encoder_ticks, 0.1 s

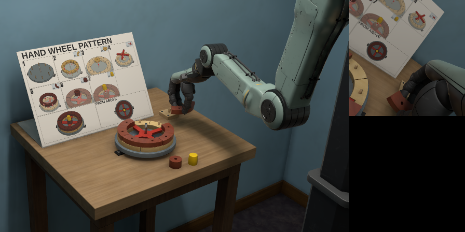R joints 4 6 92 3 -59 -6, 638 -10 84, 5 -3 -100, 100 3 5, 23, tips 19 34 148, 30 77 149, 8 77 150, -13 50 69. Torso joints 839. Base. Camera -702 858 854, 75 -48 -45, -51 -86 6
2090,2119,3100,2078,1378,1974,23,19,34,148,30,77,149,8,77,150,-13,50,69,839,0,0,2048

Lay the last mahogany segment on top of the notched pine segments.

2124,2110,3096,2203,1407,1818,8,23,63,138,29,61,145,7,62,143,-13,51,68,839,0,0,2048
